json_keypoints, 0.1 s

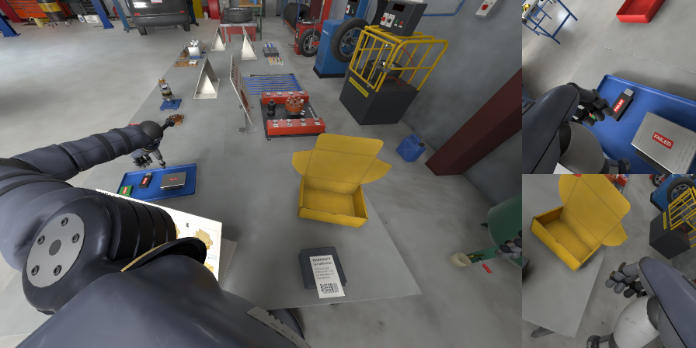R 405 -272 1184, 0 0 -100, 82 58 0, 67, tips 15 6 124, 21 88 126, 4 88 125, -13 89 122, -28 90 109. L 276 714 966, 0 -1 -100, 25 -97 1, 60, tips 15 -10 124, 21 -84 126, 4 -85 125, -13 -85 121, -27 -87 109. Base. Head 36 49. Camera 113 45 1499, 53 38 -75, 58 -81 0
{"right": {"points": [405.3, -271.9, 1304.1, 369.7, -297.2, 1184.2, 441.0, -247.0, 1184.1], "thumb": [14.6, 5.9, 124.3], "index": [21.2, 87.9, 125.6], "middle": [4.2, 88.0, 124.9], "ring": [-12.8, 88.6, 121.7], "little": [-27.8, 90.5, 108.7]}, "left": {"points": [276.9, 715.0, 1086.1, 286.3, 675.5, 966.4, 266.3, 752.8, 965.9], "thumb": [15.1, -9.6, 124.1], "index": [21.0, -84.2, 125.5], "middle": [4.5, -84.8, 125.2], "ring": [-12.9, -84.7, 121.3], "little": [-27.4, -86.7, 109.3]}, "base": [0.0, 0.0, 0.000], "head": [0.621, 0.856]}

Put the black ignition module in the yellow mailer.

{"right": {"points": [405.5, -271.9, 1304.1, 369.9, -297.3, 1184.2, 441.1, -247.1, 1184.1], "thumb": [14.7, 5.7, 124.3], "index": [21.2, 88.1, 125.6], "middle": [4.3, 88.2, 124.9], "ring": [-12.8, 88.8, 121.7], "little": [-27.7, 90.7, 109.2]}, "left": {"points": [255.3, 748.8, 1071.0, 271.6, 711.9, 951.1, 239.7, 785.3, 950.9], "thumb": [15.5, -9.2, 124.1], "index": [21.0, -84.4, 125.5], "middle": [4.4, -85.0, 125.2], "ring": [-12.9, -84.5, 121.3], "little": [-27.4, -86.5, 109.4]}, "base": [0.1, 0.0, 0.000], "head": [0.619, 0.856]}
